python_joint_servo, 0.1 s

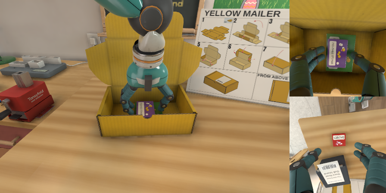R joints 37 109 -46 130 89 -61 -38, 299 -404 103, -1 0 -100, 21 98 0, 85, tips 0 -52 146, 12 50 147, -12 50 147. L joints 108 25 -110 85 -97 54 0, 512 -3 35, 24 2 -97, 4 -100 -1, 66, tips 0 42 145, 12 -41 147, -12 -41 146. Torso joints 460. Base. Head 0 32. Camera 196 0 267, 85 0 -53, 0 -100 0
right.servo_j([0.639, 1.898, -0.801, 2.277, 1.560, -1.060, -0.657])
right.gripper.move(0.085)
right.move_thumb(0.000, -0.052, 0.146)
right.move_index(0.012, 0.050, 0.147)
right.move_middle(-0.012, 0.050, 0.147)
left.servo_j([1.893, 0.444, -1.928, 1.489, -1.691, 0.938, -0.002])
left.gripper.move(0.066)
left.move_thumb(0.000, 0.042, 0.145)
left.move_index(0.012, -0.041, 0.147)
left.move_middle(-0.012, -0.041, 0.146)
torso.move(0.460)
base.move(0.000, 0.000, 0.000)
head.move(0.001, 0.559)

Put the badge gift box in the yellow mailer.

right.servo_j([0.630, 1.880, -0.807, 2.272, 1.536, -1.057, -0.647])
right.gripper.move(0.084)
right.move_thumb(0.000, -0.050, 0.146)
right.move_index(0.012, 0.049, 0.147)
right.move_middle(-0.012, 0.049, 0.147)
left.servo_j([1.904, 0.452, -1.922, 1.499, -1.682, 0.946, -0.004])
left.move_index(0.012, -0.042, 0.147)
left.move_middle(-0.012, -0.041, 0.147)
